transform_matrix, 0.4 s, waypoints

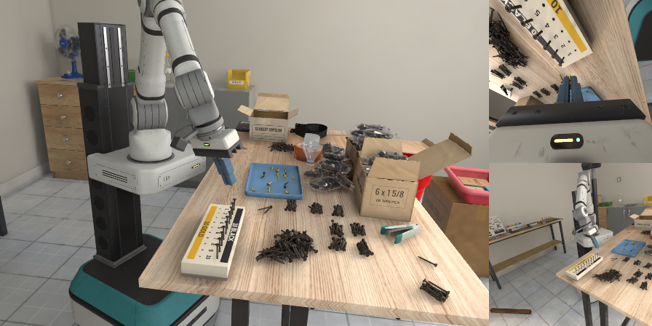R 540 -220 99, 22 30 -93, -97 14 -19, 2. Base. Camera 969 -876 412, -48 81 -33, 85 52 4
matrix: -0.070 -0.973 0.219 0.540 -0.945 0.135 0.297 -0.220 -0.318 -0.186 -0.929 0.099; gripper: 0.002
base: 0.000 0.000 0.000

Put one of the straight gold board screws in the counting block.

matrix: -0.241 -0.939 0.245 0.533 -0.803 0.335 0.493 -0.255 -0.546 -0.078 -0.834 0.087; gripper: 0.000
